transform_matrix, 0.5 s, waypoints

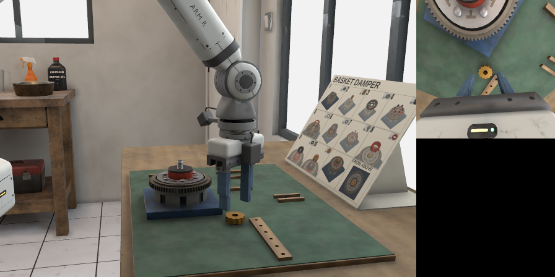R 589 159 880, 0 0 -100, 70 72 0, 52. Base. Camera 522 -593 1155, 2 98 -21, 100 -2 0
matrix: -0.716 0.698 -0.001 0.589 0.698 0.716 -0.002 0.159 -0.001 -0.002 -1.000 0.880; gripper: 0.052
base: 0.000 0.000 0.000

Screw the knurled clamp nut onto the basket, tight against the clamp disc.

matrix: -0.716 0.698 0.000 0.590 0.698 0.716 -0.002 0.159 -0.001 -0.002 -1.000 0.848
